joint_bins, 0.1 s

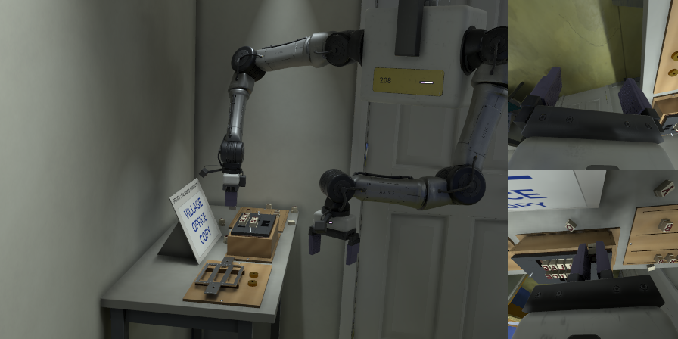R joints -8 85 -56 100 59 -29 85, 189 -554 121, 0 0 -100, -81 -59 0, 13. L joints 21 -1 -42 79 14 -96 41, 449 -2 138, 0 0 -100, 0 -100 0, 94. Torso joints 597. Base. Camera 1644 666 612, -78 -60 -19, -62 79 3

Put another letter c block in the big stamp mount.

128 130 127 133 122 128 108 0 128 128 128 128 128 128 128 255 128 128 128 128
